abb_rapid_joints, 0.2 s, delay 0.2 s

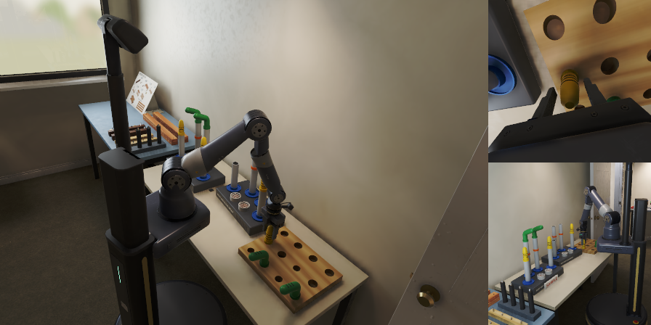R joints 41 59 95 0 26 -27, 372 -274 92, -1 1 -100, -24 -97 0, 56. Torso joints 585. Base. Camera -616 -822 1085, 70 52 -49, 63 -77 8
MoveAbsJ [41.3,59.4,94.9,-0.1,26.3,-27.1], vmax, fine, tool0;
g_MoveTo 55.6;
Set_torso [584.6];
Set_base [0.0,0.0,0.0];

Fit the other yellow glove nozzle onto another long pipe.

MoveAbsJ [41.3,61.9,94.0,-0.1,24.5,-27.1], vmax, fine, tool0;
Set_base [0.1,0.1,0.0];
